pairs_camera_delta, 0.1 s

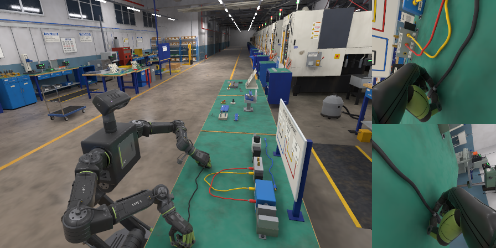R -18 482 821, -8 99 -14, 97 4 -26, 3, tips 17 33 106, 18 59 108, 7 44 74, -10 41 66, -21 39 59. L 123 273 1345, 30 65 70, -86 -14 49, 4, tips 17 -32 106, 18 -60 107, 6 -43 74, -10 -40 66, -21 -39 60. Base. Camera 743, -5 -93 -36

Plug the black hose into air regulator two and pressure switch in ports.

R: position x=-1 y=+3 z=+1 rotation rx=+0.0 ry=-0.1 rz=+0.4 grip=-3 thumb thumb_x=+2 thumb_y=+10 thumb_z=-6 index index_x=+2 index_y=-10 index_z=-6 middle middle_x=+0 middle_y=+0 middle_z=-3 ring ring_x=+0 ring_y=+0 ring_z=-3 little little_x=+1 little_y=+0 little_z=-3 | L: position x=-1 y=+3 z=+2 rotation rx=+0.2 ry=-0.1 rz=+0.3 grip=-4 thumb thumb_x=+2 thumb_y=-13 thumb_z=-6 index index_x=+2 index_y=+11 index_z=-6 middle middle_x=+0 middle_y=+0 middle_z=-3 ring ring_x=+0 ring_y=+0 ring_z=-3 little little_x=+1 little_y=+0 little_z=-3 | base forward=+0 left=+0 turn_left=+0.0
